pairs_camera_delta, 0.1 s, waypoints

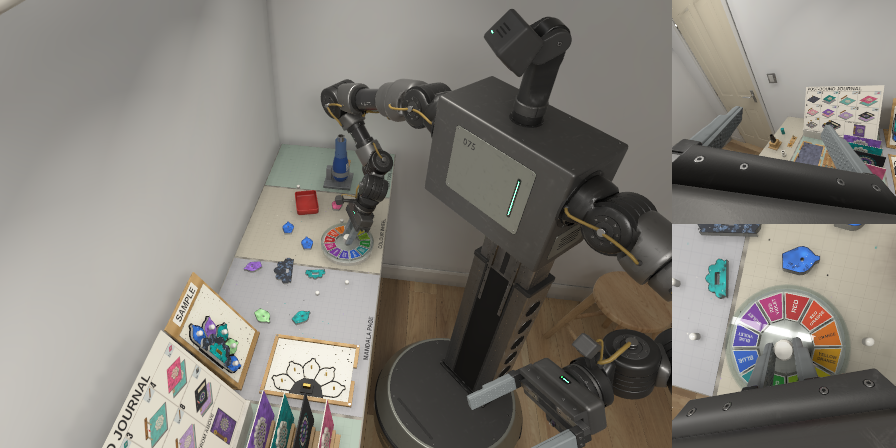R 39 44 1631, -37 74 56, -28 -66 70, 25. L 220 272 659, -92 36 -16, -27 -27 92, 110. Base. Camera 1199, 0 -73 -69

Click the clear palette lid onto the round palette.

R: position x=+0 y=+0 z=+0 rotation rx=+0.2 ry=+0.3 rz=+0.0 grip=+27 | L: position x=+0 y=+1 z=+0 | base forward=+0 left=+0 turn_left=+0.0
